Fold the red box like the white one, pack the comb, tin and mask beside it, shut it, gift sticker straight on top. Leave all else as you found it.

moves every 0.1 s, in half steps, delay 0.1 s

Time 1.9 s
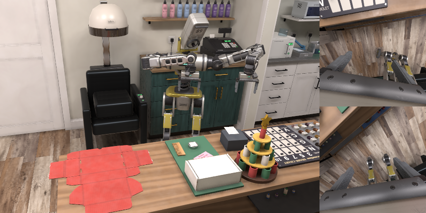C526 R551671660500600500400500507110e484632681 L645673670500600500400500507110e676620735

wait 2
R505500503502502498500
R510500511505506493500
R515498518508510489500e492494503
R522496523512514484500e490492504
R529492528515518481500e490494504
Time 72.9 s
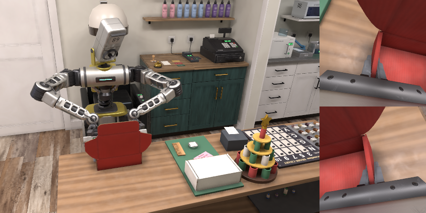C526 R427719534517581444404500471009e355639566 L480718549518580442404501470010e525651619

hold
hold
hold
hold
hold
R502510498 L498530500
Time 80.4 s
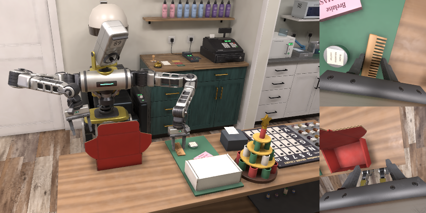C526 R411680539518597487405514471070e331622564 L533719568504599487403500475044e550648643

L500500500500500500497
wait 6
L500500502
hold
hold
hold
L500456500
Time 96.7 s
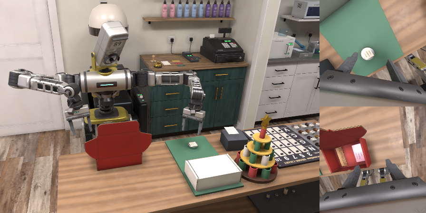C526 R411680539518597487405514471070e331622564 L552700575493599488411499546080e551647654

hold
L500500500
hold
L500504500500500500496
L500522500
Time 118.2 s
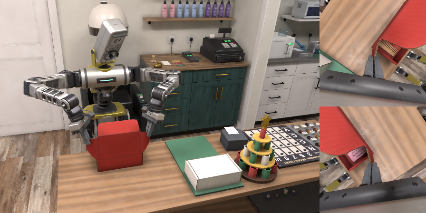C526 R423683522532594491482497402002e345633566 L491683543480594474428503569002e525635626

R504500514502538500500 L487500508500462502500
R506502515502538500500 L487500508500462502500
R506500515502538500500 L487500508500462502500
R508500515500538498500 L485500506500462502500e496482503
R508502513500538498500 L485500506498462502500e494480499
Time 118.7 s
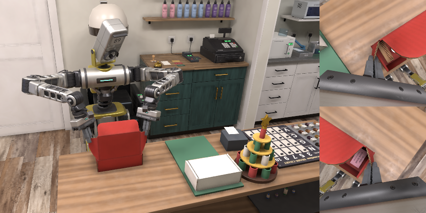C526 R424683525528594481448498414002e344630567 L487683545489594468408502539002e526632627

R510502513500538498500 L485500506498462500500e491484495
R510502513500538498500e514480502 L485502504498462502500e489486494
R510502511500538498500 L484502502498464502500
R512502510500538498500 L484500502498464502500
R512502510500538498500 L484500501498462502500
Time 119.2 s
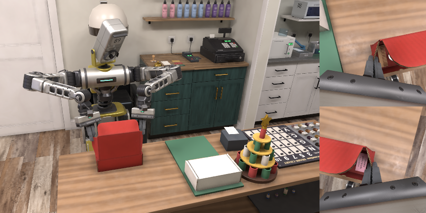C526 R427684528522594472424498435002e347626568 L484684546499594465400502508002e524628626

R512502510500538498500 L484500499498462502500
R513502508500536498500 L484500499498462502500
R513502508500536498500e530486499 L486500498498462502500
R511502508497534496500e525484502 L486502500494468501500
R508506511491528493500 L486504504490474500500
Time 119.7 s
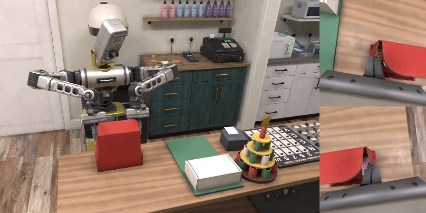C526 R430684531512593465406500466002e354623567 L479684546511593465404500473002e518626622

R502512516481516493500 L490510512479484495500
R495516521472504490500 L493516519470496493500e515490518
R492522524466496489500 L494520525466504489500
R489524522464494491500 L496524525466506487500
R489526520466494491500 L495526521468506487500
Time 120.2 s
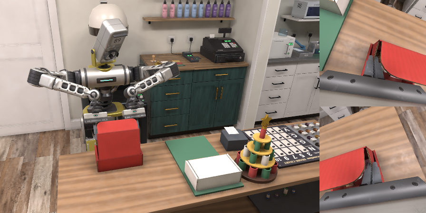C526 R430687535515582445403502477002e353621568 L477687550520582447407498462002e520624624

R491528518466494491500 L497526519468506487500
R493528517464496491500 L497528519466504487500
R494530515464498491500 L497530517466502487500
R496530513464498490500 L498530512466500487500e488538476
R496530511466498489500e522562482 L498530511466502487500e486542474
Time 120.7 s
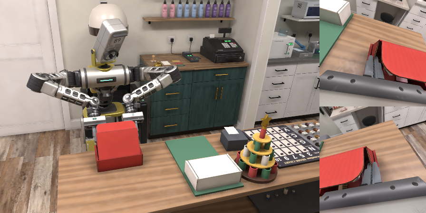C526 R428695540525555420404501471002e355631565 L476695556526555421405499468002e521633622

R497520507477500494500e512554488 L497520507476502492500e489532480
R498508502491500497500
hold
R500500500
hold
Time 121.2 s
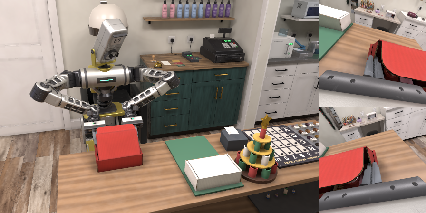C526 R427698542527542413404501471002e357637563 L475699557528542414405499469002e519637619

hold
hold
L500498498
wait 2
L500500498500500500518
hold
L500500500
hold
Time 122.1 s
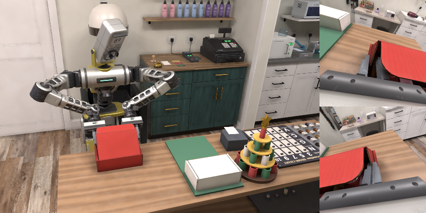C526 R427698542527542413404501471002e357637563 L475698557528542414405499469020e519637619

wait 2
L500500502
L493490519507500503500
L490478542513500504500
L521470545511502504500e533468545
L564470534504502501540e561470577
L570474521506510499540e568480597
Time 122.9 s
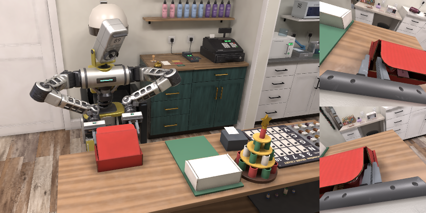C526 R427698542527542413404501471002e357637563 L478693564526548416405499469020e527631629

L544476511512522496528e562492598
L523474504515530494500e547494590
L512468500517532493500e532494576
L503466495517532493500
L497464492515532496500
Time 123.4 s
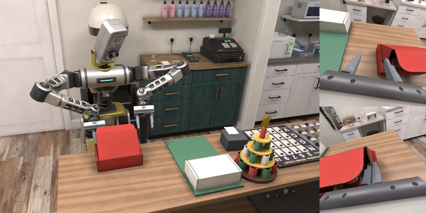C526 R427698542527542413404501471002e357637563 L487686567509558419400505492062e538628651

L493464493515532496500
L491464493515532494500e498478523
L489466492517532493500e496480513
L486468490517532493500e490474504
L482468491515532494500e485470494
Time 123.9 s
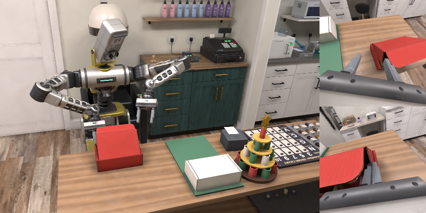C526 R427698542527542413404501471002e357637563 L485676565490569429403509523062e537621656

L478472491515532496500e486474488
L472476488517532495500
L468480487517534493500
L464488488517534493500
L462494490515532496500
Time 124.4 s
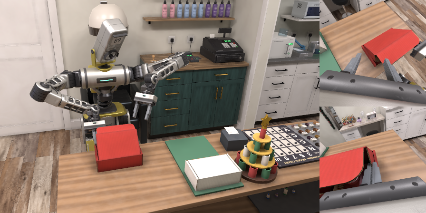C526 R427698542527542413404501471002e357637563 L479669562476579443413508549062e534617651

L462498490515532496500
L462498490515532494500
L462500488515532494500
L462500488515532496500e465500447
L462500490517532495500
